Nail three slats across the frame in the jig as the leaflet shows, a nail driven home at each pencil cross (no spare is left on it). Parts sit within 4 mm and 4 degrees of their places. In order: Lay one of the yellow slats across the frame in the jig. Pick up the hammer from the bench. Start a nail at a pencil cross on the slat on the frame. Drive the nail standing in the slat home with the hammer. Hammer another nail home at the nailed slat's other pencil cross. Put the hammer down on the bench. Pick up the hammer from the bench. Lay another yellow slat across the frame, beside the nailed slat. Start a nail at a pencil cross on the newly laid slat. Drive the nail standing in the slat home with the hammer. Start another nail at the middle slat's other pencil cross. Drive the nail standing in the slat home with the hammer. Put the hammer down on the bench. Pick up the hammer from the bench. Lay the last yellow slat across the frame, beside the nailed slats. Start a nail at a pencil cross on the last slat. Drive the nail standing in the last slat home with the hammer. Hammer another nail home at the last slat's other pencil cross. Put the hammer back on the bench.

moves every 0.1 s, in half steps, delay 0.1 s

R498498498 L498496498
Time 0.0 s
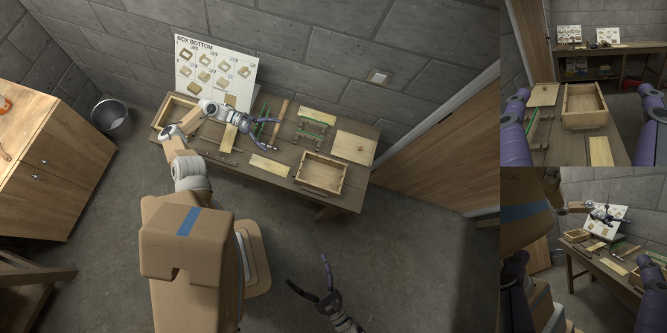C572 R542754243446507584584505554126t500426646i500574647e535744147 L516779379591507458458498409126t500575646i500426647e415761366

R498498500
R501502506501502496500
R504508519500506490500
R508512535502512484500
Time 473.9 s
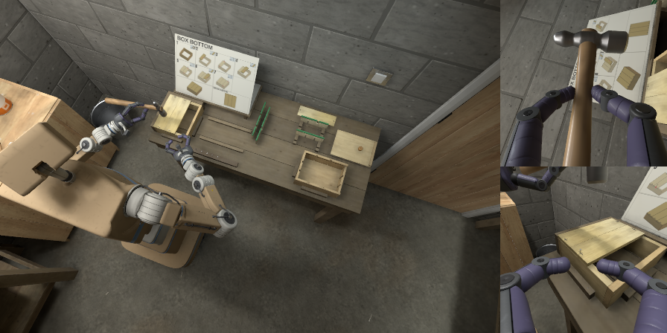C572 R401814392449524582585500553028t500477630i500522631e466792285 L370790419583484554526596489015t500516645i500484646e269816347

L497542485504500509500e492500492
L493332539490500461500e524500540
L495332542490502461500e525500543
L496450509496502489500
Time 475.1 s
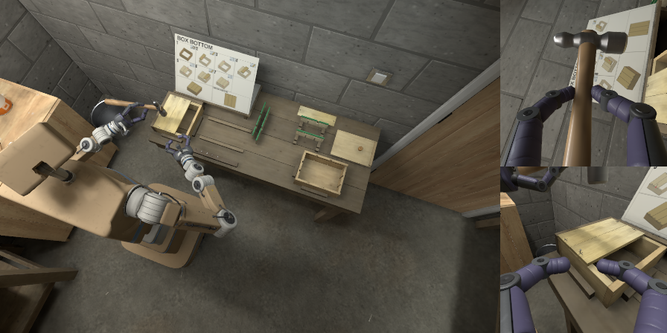C572 R401814392449524582585500553028t500477630i500522631e466792285 L370793418583485554524596490015t500516645i500484646e267816345

L497538487502500509500
L493338539490500461500
L495328542490500461500
L496446509497502487500
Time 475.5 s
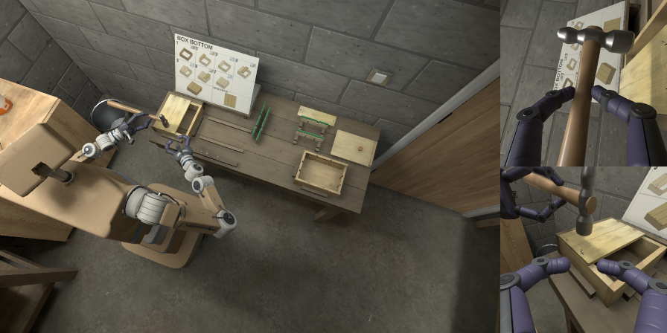C572 R401814391449524582585499553028t500477630i500522631e466792285 L370797417583487554521597491015t500516645i500484646e267816346

L501618467506500526500
L502698445514500546500
L498544483504500511500
L493336539490500461500
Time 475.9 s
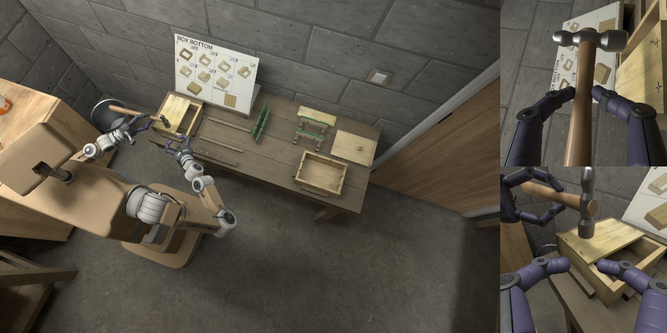C572 R401814391449524582585500553028t500477630i500522631e466792285 L371812413585495553509599494015t500515645i500483646e265816342

L495332542489500460500
L496426516
L496486499
hold
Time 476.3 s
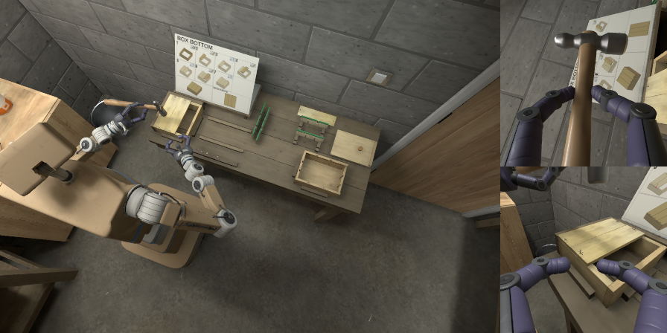C572 R401814392449524582585500553028t500477630i500522631e466792285 L370789419582483554528595488015t500516645i500484646e269816348

hold
hold
L495498495505500497500
L492498488508498494500
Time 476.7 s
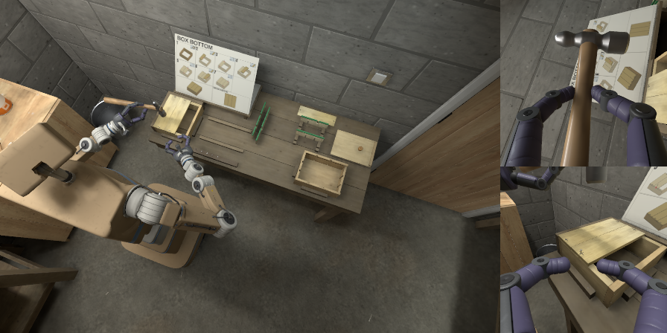C572 R401814391449524582585500553028t500477630i500522631e466792285 L370788419582482554528595489015t500516645i500484646e269816348

hold
L498518491503500503500
L505626468507500530500e475496482
L508700448509500549500e473496467
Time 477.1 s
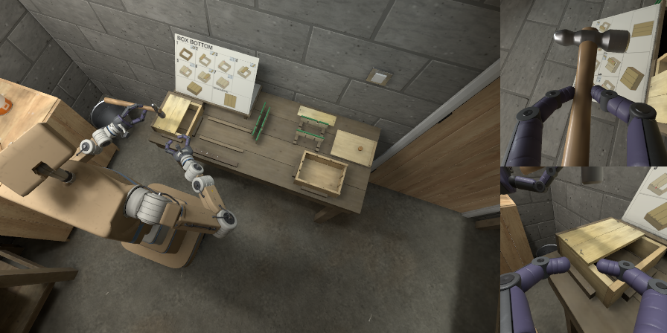C572 R401814391449524582585500553028t500477630i500522631e466792285 L369790417582480554529596493015t500516645i500484646e268817345

L499538485502500511500
L492334537490502461500t500475487i500538477
L493328541491502459500t500472485
L496454509499500487500
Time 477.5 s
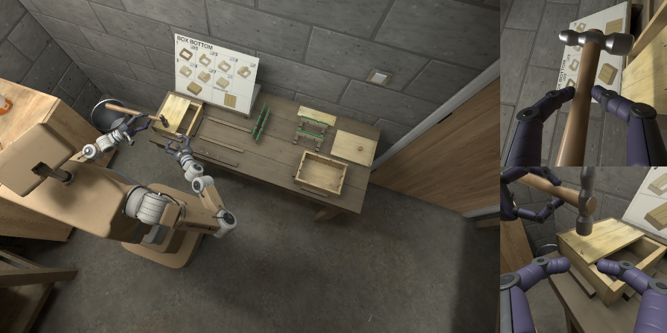C572 R401814391449524582585500553028t500477630i500522631e466791285 L369791417582481553527596493015t500516645i500484646e268816347

L503616470506498526500
L506698446510500547500
L497538485502500509500
L491336539492500461500t500475487
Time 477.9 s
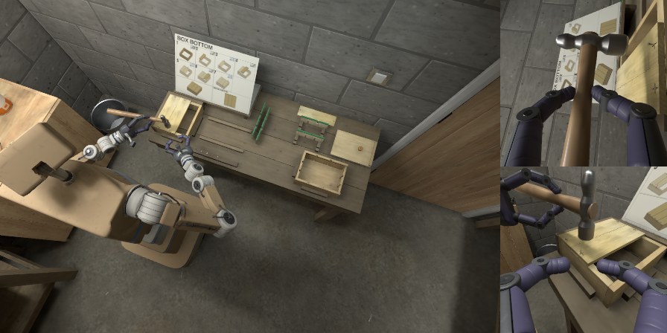C572 R401814391449524582585500553028t500477630i500522631e466792285 L370813411584493553511599496015t500515645i500483646e265816341

L493332541492500461500t500472486
L496454507498502489500
L501616467506500528500
L504698446510500547500
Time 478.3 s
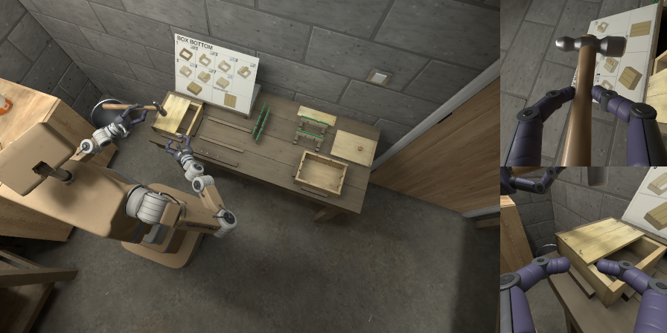C572 R401814392449524582585500553028t500477630i500522631e466792285 L370791417582481553528596492015t500516645i500484646e268816346

L499538485503500507500
L491332541493500459500
L492328543492500461500
L496446509497500487500
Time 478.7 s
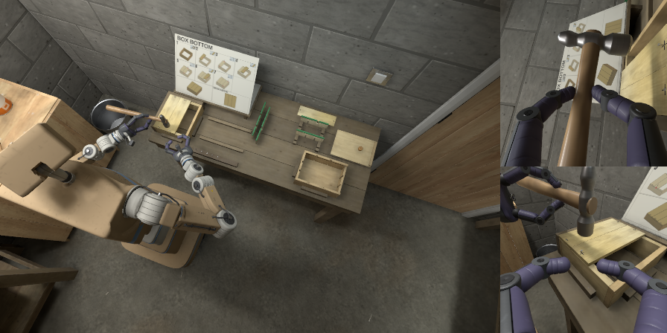C572 R401814391449524582585499553028t500477630i500522631e466792285 L370798415583484553523597494015t500516645i500484646e267816344

L503616468504500526500
L506698446510500547500
L497536487504500509500
L491338539492500461500
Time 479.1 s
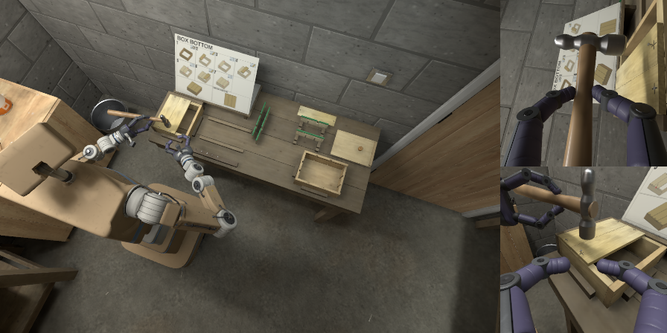C572 R401814391449524582585500553028t500477630i500522631e466792285 L370813411584493553511599496015t500516645i500484646e266816341

L491334541492500461500
L494448509499500487500
L503614468506500528500e476498480
L506698446510500547500
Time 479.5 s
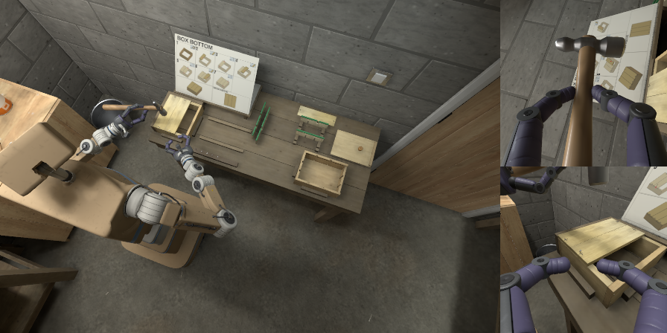C572 R401814392449524582585500553028t500477630i500522631e466792285 L369791417582480554528596492015t500517645i500485646e268816345

L497538487502500509500
L491334539493500459500
L493328541493502459500
L496450509499502487500
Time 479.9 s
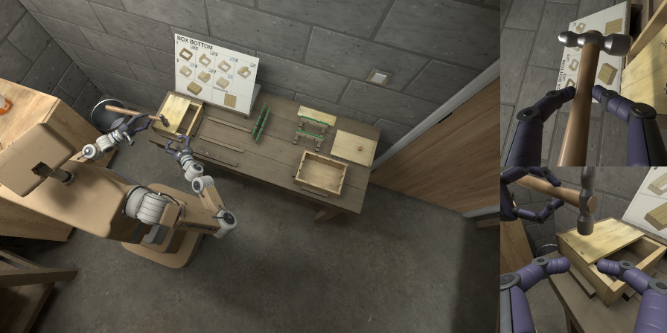C572 R401814391449524582585499553028t500477630i500522631e466792285 L370797415583484554523597494015t500516645i500484646e267816344

L503616468506500528500
L506696446510498547500
L497538487502500509500
L491336539492500461500
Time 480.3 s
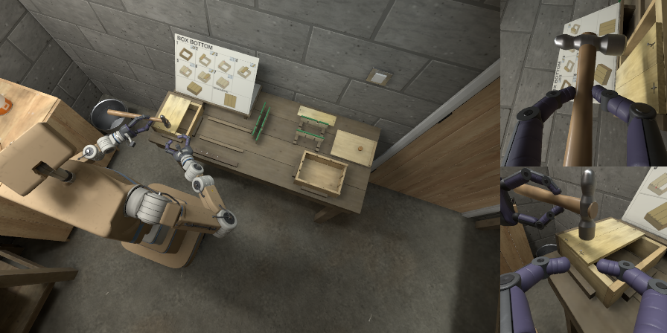C572 R401814391449524582585500553028t500477630i500522631e466792285 L370813411585494553510599496015t500516645i500484646e265816341

L493332541492500461500
L495432513
L494486499499500494500
hold
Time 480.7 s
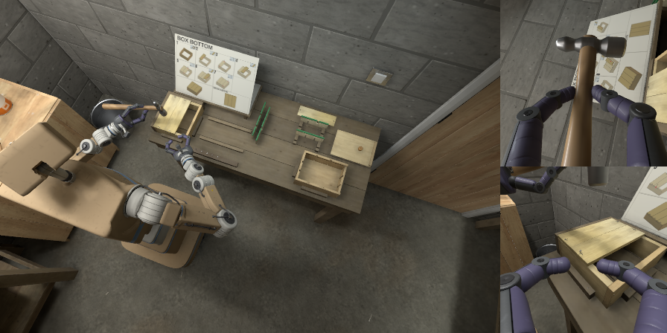C572 R401814392449524582585500553028t500477630i500522631e466792285 L369789417582480554528596492015t500516645i500484646e268816346

hold
hold
hold
hold
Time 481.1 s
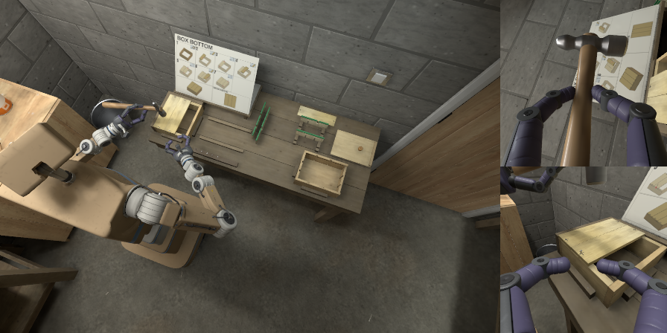C572 R401814391449524582585500553028t500477630i500522631e466792285 L369789417582479554530595492015t500516645i500484646e268816346

L494496488506500499500
L490496479511498498500
L489496483
L497516487502500502500
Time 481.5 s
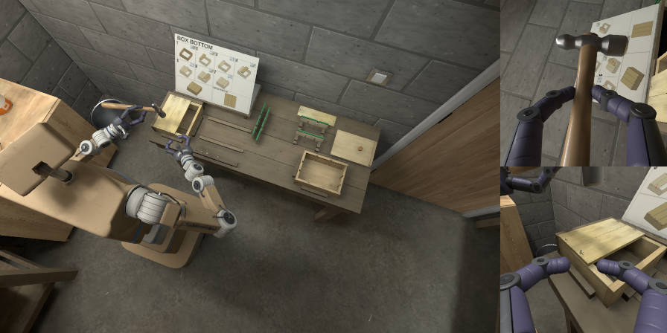C572 R401814391449524582585500553028t500477630i500522631e466792285 L368789415582477553529596496015t500516645i500484646e267816344

L509624469501500531500
L516698450503500550500
L501536488502500509500
L486336536497500460500
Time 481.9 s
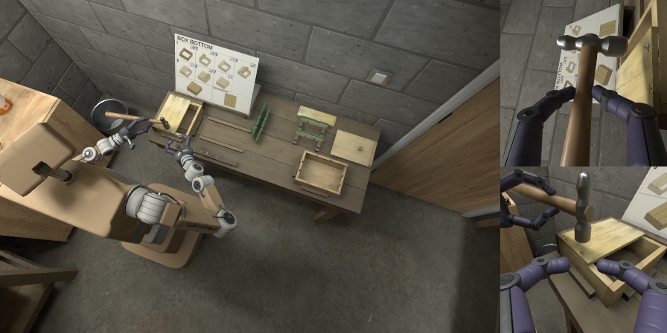C572 R401814391449524582585500553028t500477630i500522631e466792285 L370813409584493553510599498015t500516645i500484646e265816339

L485330540497502458500t500471484i500535479
L494448509499502485500
L507616471502500527500
L514698448503500550500
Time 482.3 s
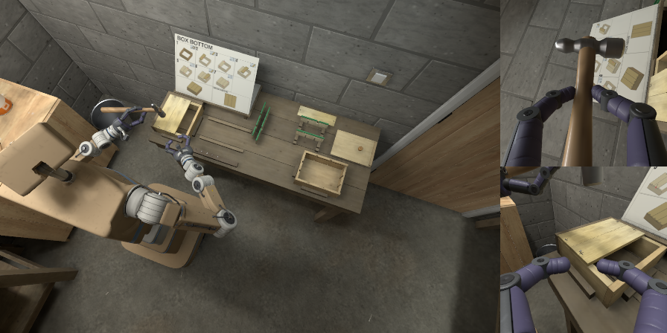C572 R401814392449524582585500553028t500477630i500522631e466792285 L368791414582478553528596496015t500516645i500484646e267816343

L499536485502500511500t500473486i500537477
L485336538497500460500t500475487i500539476
L486332542497500458500
L494454509501500488500
